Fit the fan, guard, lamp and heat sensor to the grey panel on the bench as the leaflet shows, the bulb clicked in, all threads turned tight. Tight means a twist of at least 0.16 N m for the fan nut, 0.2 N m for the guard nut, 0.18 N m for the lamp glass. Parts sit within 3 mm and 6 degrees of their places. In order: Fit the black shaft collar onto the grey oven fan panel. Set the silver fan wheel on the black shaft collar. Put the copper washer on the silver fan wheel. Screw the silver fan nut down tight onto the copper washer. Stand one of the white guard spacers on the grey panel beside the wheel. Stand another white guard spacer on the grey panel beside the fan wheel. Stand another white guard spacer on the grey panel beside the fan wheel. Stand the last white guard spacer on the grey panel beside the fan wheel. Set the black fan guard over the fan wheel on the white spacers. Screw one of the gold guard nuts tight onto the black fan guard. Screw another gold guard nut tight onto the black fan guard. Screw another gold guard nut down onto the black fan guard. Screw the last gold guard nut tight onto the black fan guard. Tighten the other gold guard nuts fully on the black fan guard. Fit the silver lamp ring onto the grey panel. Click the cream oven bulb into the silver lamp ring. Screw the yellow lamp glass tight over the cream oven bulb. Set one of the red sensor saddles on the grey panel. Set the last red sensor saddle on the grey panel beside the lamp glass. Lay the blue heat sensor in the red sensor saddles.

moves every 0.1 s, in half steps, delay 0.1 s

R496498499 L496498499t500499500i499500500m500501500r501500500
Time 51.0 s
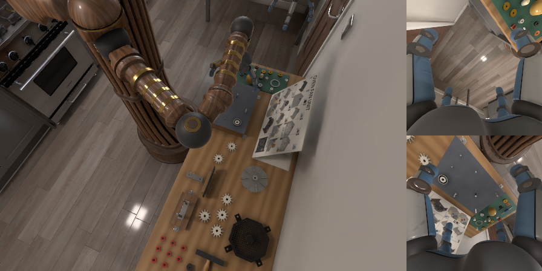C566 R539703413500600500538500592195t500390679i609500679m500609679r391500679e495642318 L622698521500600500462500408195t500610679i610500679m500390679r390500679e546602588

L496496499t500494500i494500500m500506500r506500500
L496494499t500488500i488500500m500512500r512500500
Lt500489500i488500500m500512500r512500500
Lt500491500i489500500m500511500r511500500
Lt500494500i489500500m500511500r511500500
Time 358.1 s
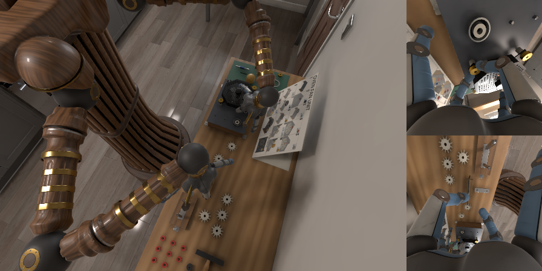C566 R498700292500600500451500587040t500470679i644500659m500530679r354500657e410642237 L560740395491593536403500476017t500519676i616500677m493482678r374500672e543632462

L496494505488528498500t499482489m513536473
L496494505488526498500t499482489r503500501
L498494506t499482489m516537472
Lt499483490r503500501
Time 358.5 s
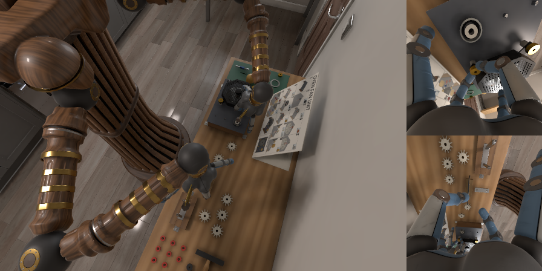C566 R498700292500600500451500587040t500470679i644500659m500530679r354500657e410642237 L560740395498595530400500494017t500518676i616500677m492482678r380500675e543629467

Lt498483490m516537472r504500501
Lt498482490m517537472
Lt499488493m510527482r501500501
L499496504504494500500t500497498m503506497r498500499
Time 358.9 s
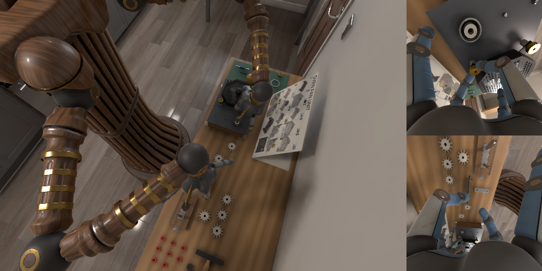C566 R498700292500600500451500587040t500470679i644500659m500530679r354500657e410642237 L560740395498595530400500493017t500519676i616500677m493482678r384500677e543629468

L499496502508488501500t500501500m499499500r497500499
L499498502508486501500t500501500m499499500
L501498503508488501500t500502499m500499499
L499498504504494500500t500501499m500498499
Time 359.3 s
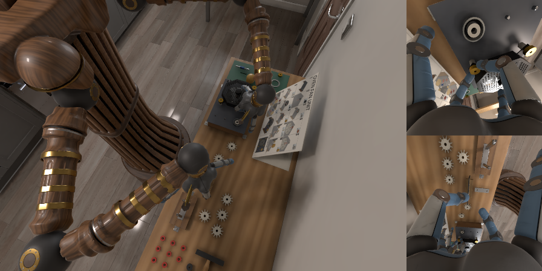C566 R498700292500600500451500587040t500470679i644500659m500530679r354500657e410642237 L560739395494593535401499483022t500521677i616500677m492480679r381500676e543630463

Lt500501499
Lm500499500
L499498502500500500500
hold
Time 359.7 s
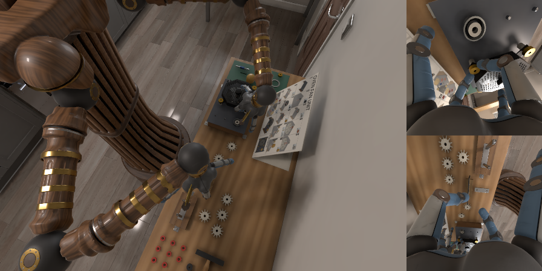C566 R498700293500600500451500587040t500470679i644500659m500530679r354500657e410642237 L560739395494593536402500482024t500523676i616500677m492478678r381500676e543630463

hold
L497476503t500501500m500499500
L499446504
L504416508496500499500t500502501i511500494m503495500r490500495
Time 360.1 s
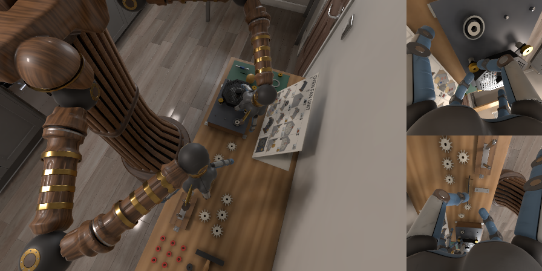C566 R498700292500600500451500587040t500470679i644500659m500530679r354500657e410642237 L560734395494593536402500483026t500523676i616500677m492478678r381500676e543627464

L509400516494500500500t500502502i517500491m505495500r483500490
L523400536492498499500i520500488m506496501r482500489
L541412556490498498500t500502502i516500489m505498501r485500490
L559438576487498500500i514500489r489500491
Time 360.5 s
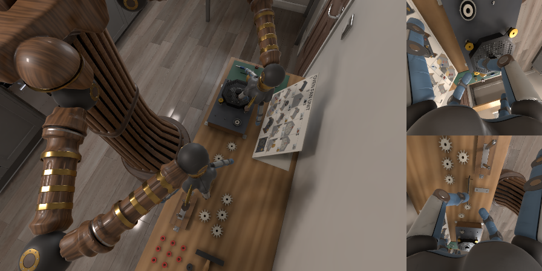C566 R498700292500600500451500587040t500470679i644500659m500530679r354500657e410642237 L565713402495595530402501482033t500526678i635500666m498473679r362500664e541614477

L570466588487500500500i510500492r493500494
L574486594488500498500r495500496
L574496594488498498500i503500497
L573498596488498498500i502500499r496500496
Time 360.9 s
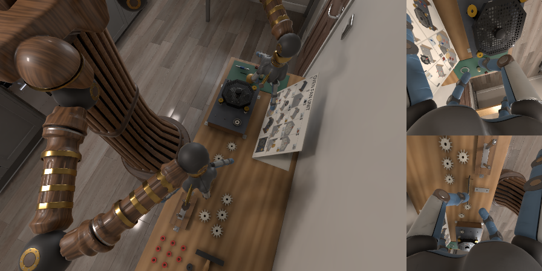C566 R498700293500600500451500587040t500470679i644500659m500530679r354500657e410642237 L579709418496598521402500482034t500526679i644500659m499473679r357500660e538612492

L573498596488500498500
L573498596489500496500r499500499
L574500594489498496500
L574500594488498498500
